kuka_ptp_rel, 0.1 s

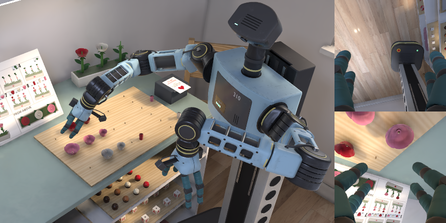R joints 53 52 -51 99 -139 90 160, 577 -344 931, 40 -29 -87, 58 82 0, 65, tips 18 -41 131, 19 41 131, -19 41 131, -19 -41 131. L joints 125 53 -106 103 -67 98 -42, 447 234 1110, 0 0 -100, 0 -100 0, 112, tips 19 66 131, 19 -66 131, -19 -66 131, -19 66 131. Torso joints 690. Base. Camera 960 917 2012, -43 -67 -61, -87 49 8

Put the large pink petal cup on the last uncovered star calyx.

R: PTP_REL {A1 -1.07, A2 -0.56, A3 -0.71, A4 -0.94, A5 -0.86, A6 -2.25, A7 -0.61}
R: GRIP(65.7)
